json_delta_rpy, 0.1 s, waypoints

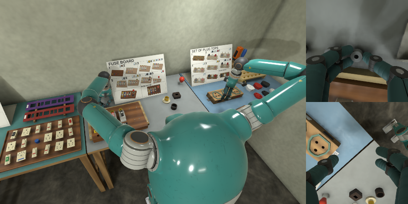R 302 -443 172, 1 -1 -100, -74 67 -1, 63, tips 0 -40 145, 12 39 147, -12 40 147. L 590 310 23, 1 14 -99, 0 -99 -14, 14, tips 0 17 146, 12 -14 147, -12 -13 147. Base. Camera -220 305 856, 63 -28 -72, -35 -93 6

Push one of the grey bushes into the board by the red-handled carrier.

{"right": {"position": {"x": 0.0, "y": 1.0, "z": 0.9}, "grip": 0.51, "thumb": {"thumb_x": 0.0, "thumb_y": -0.7, "thumb_z": 0.2}, "middle": {"middle_x": 0.0, "middle_y": 0.4, "middle_z": -0.9}}, "left": {"position": {"x": -1.0, "y": 0.0, "z": 11.0}, "rotation": {"roll": -0.4, "pitch": -0.2, "yaw": -0.3}, "grip": 0.00, "thumb": {"thumb_x": 0.0, "thumb_y": -10.0, "thumb_z": -4.0}, "index": {"index_x": 0.0, "index_y": 5.0, "index_z": -2.0}, "middle": {"middle_x": 0.0, "middle_y": 7.0, "middle_z": -3.0}}, "base": {"forward": -0.2, "left": 0.1, "turn_left": 0.0}}
